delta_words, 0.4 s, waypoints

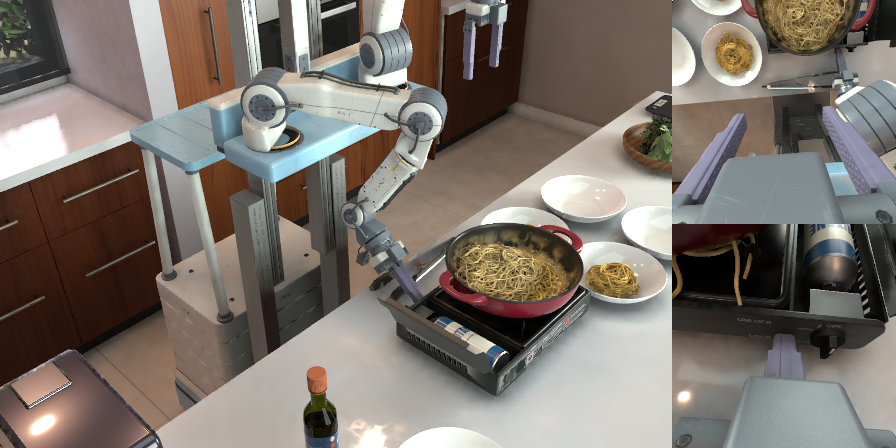R 143 1030 1238, 53 65 -53, -71 0 -71, 0. L 278 542 1396, 0 100 0, -71 0 -70, 80. Camera 1081, -2 55 83, 100 4 0

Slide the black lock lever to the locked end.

R down 1 tipaway 0 L right 0
